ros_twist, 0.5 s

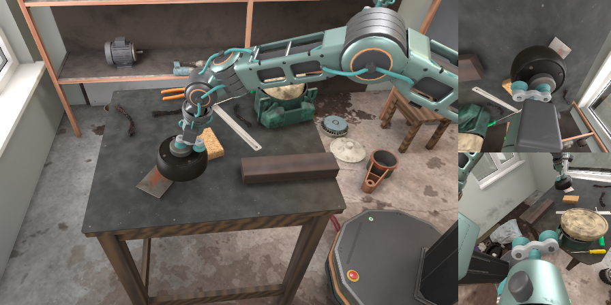R 454 -139 1125, 4 86 -50, 100 -6 -2, 40. L 728 419 936, 22 7 -97, 91 34 23, 0. Camera 356 885 1530, 33 -61 -72, -87 -50 2

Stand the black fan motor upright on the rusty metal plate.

right_twist: {linear: {x: 0.000, y: 0.000, z: 0.000}, angular: {x: 0.00, y: 0.00, z: 0.00}}
right_gripper: {position: 0.040}
left_twist: {linear: {x: 0.087, y: 0.068, z: -0.079}, angular: {x: 0.04, y: -0.06, z: -0.12}}
left_gripper: {position: 0.000}
